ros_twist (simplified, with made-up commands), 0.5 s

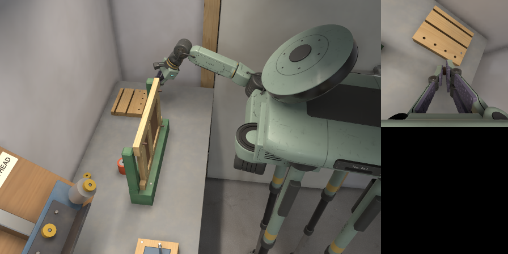R 700 -399 103, 51 7 -86, 53 -81 25, 6. Base. Camera 289 766 1059, 14 -69 -71, -98 -22 1

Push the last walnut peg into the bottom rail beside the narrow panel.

twist: {linear: {x: 0.000, y: 0.000, z: 0.000}, angular: {x: 0.00, y: 0.00, z: 0.00}}
gripper: {position: 0.000}
cmd_vel: {linear: {x: -0.043, y: 0.045}, angular: {z: 0.000}}
